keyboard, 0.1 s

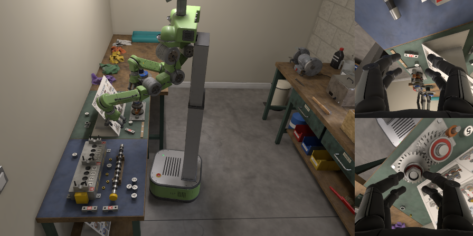R -274 1060 1807, 1 100 1, -61 1 -79, 39, tips 19 -27 146, 18 27 147, -18 26 146, -18 -26 146. L -337 1051 1379, 13 91 40, -95 0 32, 55, tips 19 36 146, 18 -36 146, -18 -35 146, -18 35 147. Base. Camera 2023, 3 58 81, 100 -5 0

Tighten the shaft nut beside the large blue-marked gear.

R> a1 s3 q12
